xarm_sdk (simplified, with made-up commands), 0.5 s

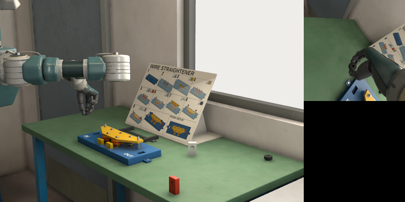R 442 -52 104, 0 0 -100, 96 29 0, 22, tips 15 27 124, 24 64 125, 6 64 125, -10 42 56, -22 42 51. Base. Camera -767 -1571 602, 71 66 -23, 68 -74 -2
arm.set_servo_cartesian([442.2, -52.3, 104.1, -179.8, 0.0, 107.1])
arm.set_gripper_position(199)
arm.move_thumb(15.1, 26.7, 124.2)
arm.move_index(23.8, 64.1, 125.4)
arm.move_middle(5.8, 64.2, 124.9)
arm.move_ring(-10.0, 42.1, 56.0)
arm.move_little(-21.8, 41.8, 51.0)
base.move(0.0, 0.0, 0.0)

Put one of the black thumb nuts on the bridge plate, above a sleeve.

arm.set_servo_cartesian([480.1, -170.6, 102.4, -179.9, 0.2, 118.2])
arm.set_gripper_position(67)
arm.move_thumb(17.1, 42.6, 120.2)
arm.move_index(22.3, 55.2, 122.6)
arm.move_middle(5.6, 59.0, 123.1)
arm.move_ring(-10.2, 43.3, 55.4)
arm.move_little(-21.3, 41.0, 51.2)
